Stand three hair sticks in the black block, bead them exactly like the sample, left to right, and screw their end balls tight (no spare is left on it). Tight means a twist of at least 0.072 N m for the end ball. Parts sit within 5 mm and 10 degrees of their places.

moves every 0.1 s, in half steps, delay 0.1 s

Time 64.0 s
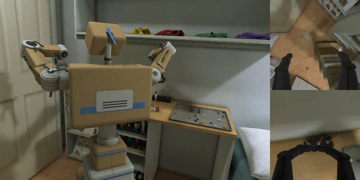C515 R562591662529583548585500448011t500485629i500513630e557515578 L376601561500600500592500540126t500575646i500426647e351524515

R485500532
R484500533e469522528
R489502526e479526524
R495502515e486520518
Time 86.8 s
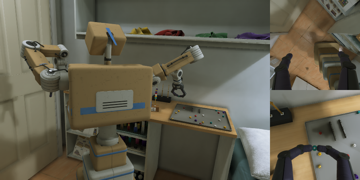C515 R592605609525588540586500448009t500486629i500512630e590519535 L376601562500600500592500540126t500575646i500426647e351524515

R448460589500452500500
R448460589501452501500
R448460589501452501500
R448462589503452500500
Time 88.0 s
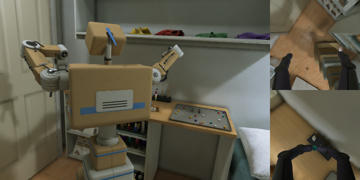C515 R560590663481589542591500541009t500486629i500512630e567520575 L376601562500600500592500540126t500575646i500426647e351524515

R496500504503496500500
R497502500
R499502499
R500502497
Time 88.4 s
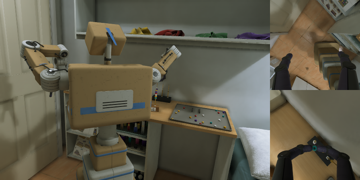C515 R559591665479588543590500544009t500486629i500512630e567521576 L376601562500600500592500540126t500575646i500426647e351524515

hold
R499498496
hold
hold
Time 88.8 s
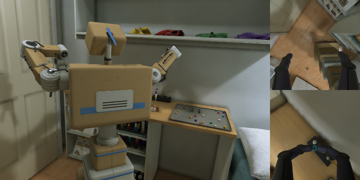C515 R559591665479588543590500543009t500486629i500512630e567521576 L376601562500600500592500540126t500575646i500426647e351524515

hold
R497496503
R494496508
R492498512
R492500515
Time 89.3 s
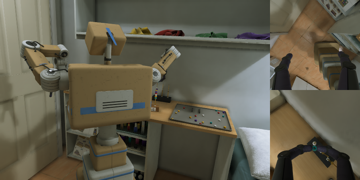C515 R558591667479588543590500543009t500486629i500512630e565522578 L376601562500600500592500540126t500575646i500426647e351524515

R492504512
R495504507
R497502500
R499502499
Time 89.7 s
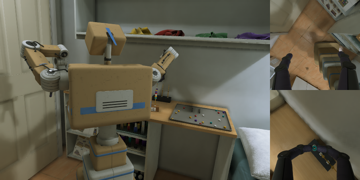C515 R557593669479588543590500543009t500486629i500512630e563523580 L376601562500600500592500540126t500575646i500426647e351524515

R499506496
R499510496
R499516496
R499524496
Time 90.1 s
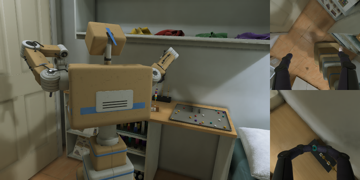C515 R557596670479588543590500543009t500486629i500512630e564524580 L376601562500600500592500540126t500575646i500426647e351524515

R498530494
R498532494
R498526494
R498516494
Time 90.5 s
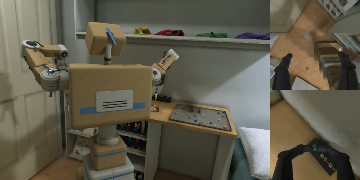C515 R557603669480588543590500543009t500486629i500512630e565527581 L376601562500600500592500540126t500575646i500426647e351524515

R499506496
hold
hold
hold
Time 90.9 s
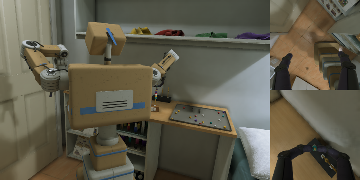C515 R557604669479588543590500543009t500486629i500512630e565528581 L376601562500600500592500540126t500575646i500426647e351524515

Ri500492496
R499494496
hold
hold
hold
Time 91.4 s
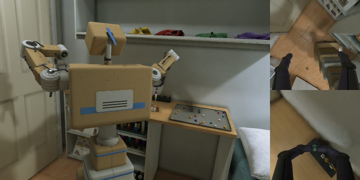C515 R557604669479588543590500543009t500486629i500511630e566528581 L376601562500600500592500540126t500575646i500426647e351524515

hold
Rt500502499i500496498
Rt500500499i500499500
Rt500498500i500502500
Rt500496500i500504500
Rt500492501i500509500
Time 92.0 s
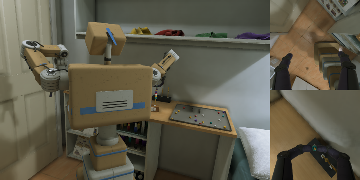C515 R557604669479588543590500543012t500484629i500513631e566528581 L376601562500600500592500540126t500575646i500426647e351524515

hold
Rt500497500
Ri500502500
Rt500501500
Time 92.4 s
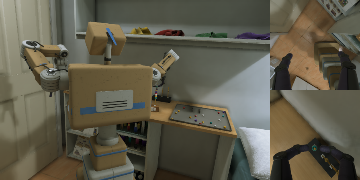C515 R557604669479588543590500543027t500478630i500521631e566528581 L376601562500600500592500540126t500575646i500426647e351524515

hold
R499486496
R499472496
R503450492
R511424482500504500500
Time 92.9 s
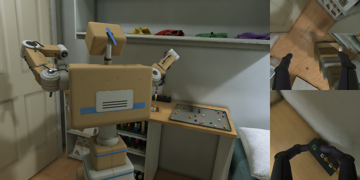C515 R557599669479588543590500543026t500478630i500521631e565525580 L376601562500600500592500540126t500575646i500426647e351524515

R528426462501522499500
R549450435501548499500
R566480417500564497500
R570494411502568496500
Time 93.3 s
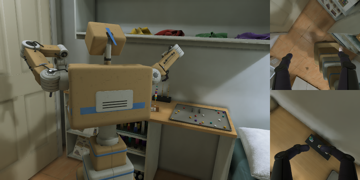C515 R567589658493587548599499516026t500478630i500521631e573517567 L376601561500600500592500540126t500575646i500426647e351524515

R573504408502568496500
R573510408502568496500
R572516409499568496500
R572520409499568496500
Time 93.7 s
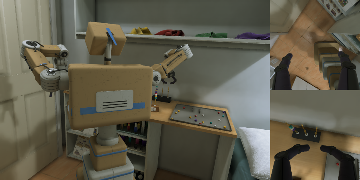C515 R583591640518586547595498468026t500478630i500521631e582517555 L376601561500600500592500540126t500575646i500426647e351524515

R572526412502568496500
R570532413502568496500
R569536412502568496500
R569536415499566496500
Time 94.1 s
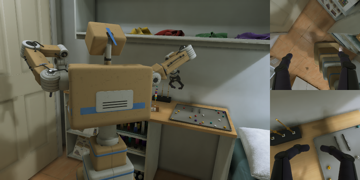C515 R598598622539585534569497428026t500478630i500521631e585518550 L376601562500600500592500540126t500575646i500426647e351524515

R569536415500568497500e498502510
R569536415502566496500e489494515
R569534415502566496500e492500515
R569532415502566496500
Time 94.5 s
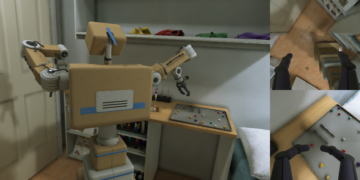C515 R613606604552584513528497404026t500478630i500521631e585518551 L376601562500600500592500540126t500575646i500426647e351524515

R567534413502566496500e503516519
R569534415502566496500e500516521
R569536415500564497500
R566540417500560497500
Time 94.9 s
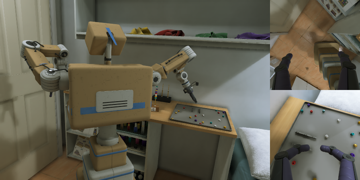C515 R628614586554583488481498402026t500478630i500521631e586522553 L376601562500600500592500540126t500575646i500426647e351524515

R557542428502552496500
R541546447503542497500
R523542466501528499500
R509530484499512499500
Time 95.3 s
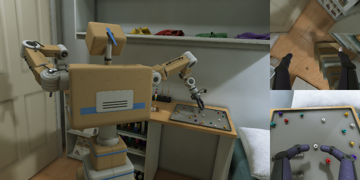C515 R637624575549583472451500413026t500478630i500521631e589531555 L376601562500600500592500540126t500575646i500426647e351524515

R500516494
hold
R499500499
hold
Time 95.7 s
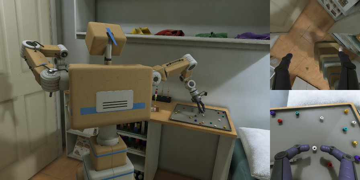C515 R637626574549582471450499413026t500478630i500521631e590533556 L376601562500600500592500540126t500575646i500426647e351524515

hold
R497496497
hold
hold
R500502497
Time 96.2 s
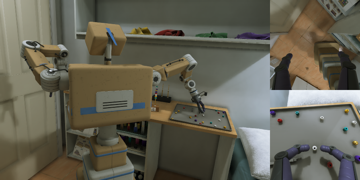C515 R637627574549582471450499413026t500478630i500521631e590533556 L376601562500600500592500540126t500575646i500426647e351524515

R502510496
R500518494
R499520496
R500520497
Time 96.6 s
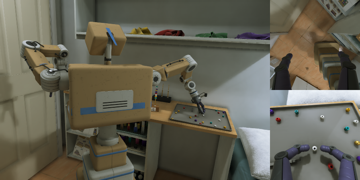C515 R638630574549582471450499413026t500478630i500521631e590536557 L376601562500600500592500540126t500575646i500426647e351524515

R499516499
R500510497
R499504496
hold
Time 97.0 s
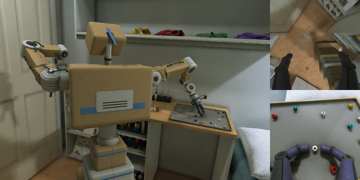C515 R638633574549582471450499413026t500478630i500521631e591538558 L376601562500600500592500540126t500575646i500426647e351524515

hold
R499496499
Rt500505500i500495500
hold
Ri500495500
